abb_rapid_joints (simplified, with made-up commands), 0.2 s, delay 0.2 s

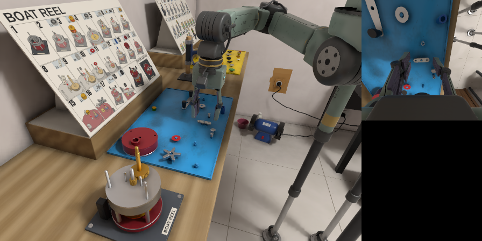R joints 80 96 -81 138 -79 91 -14, 540 -58 47, 0 0 -100, -95 31 0, 54. Torso joints 618. Camera 586 512 387, 5 -84 -55, -100 -6 1
MoveAbsJ [80.0,96.0,-81.4,137.8,-79.5,91.2,-13.6], v10, fine, tool0;
g_MoveTo 53.7;
Set_torso [617.6];

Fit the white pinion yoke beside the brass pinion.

MoveAbsJ [79.8,95.7,-82.7,137.9,-80.9,90.7,-13.4], v40, fine, tool0;
